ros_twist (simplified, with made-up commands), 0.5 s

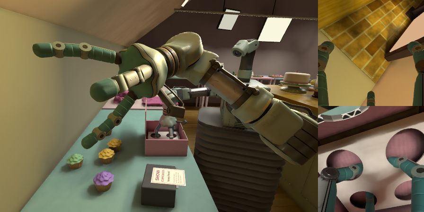R 381 141 22, 0 0 -100, 45 89 0, 58, tips 0 -23 145, 39 20 146, -40 20 146. L 360 791 422, 44 87 -23, -82 49 28, 142, tips 0 82 147, 71 -41 147, -71 -41 147. Base. Camera 204 961 480, 26 -92 -30, -96 -28 4

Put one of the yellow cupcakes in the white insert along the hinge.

right_twist: {linear: {x: 0.000, y: 0.000, z: 0.000}, angular: {x: 0.00, y: 0.00, z: 0.00}}
right_gripper: {position: 0.043}
right_thumb: {thumb_x: 0.000, thumb_y: 0.000, thumb_z: 0.000}
right_index: {index_x: 0.000, index_y: 0.000, index_z: 0.000}
right_middle: {middle_x: 0.000, middle_y: 0.000, middle_z: 0.000}
left_twist: {linear: {x: -0.071, y: 0.033, z: -0.121}, angular: {x: -0.32, y: 0.23, z: 0.09}}
left_gripper: {position: 0.142}
left_thumb: {thumb_x: 0.000, thumb_y: 0.000, thumb_z: 0.000}
left_index: {index_x: 0.000, index_y: 0.000, index_z: 0.000}
left_middle: {middle_x: 0.000, middle_y: 0.000, middle_z: 0.000}
cmd_vel: {linear: {x: 0.000, y: 0.000}, angular: {z: 0.000}}
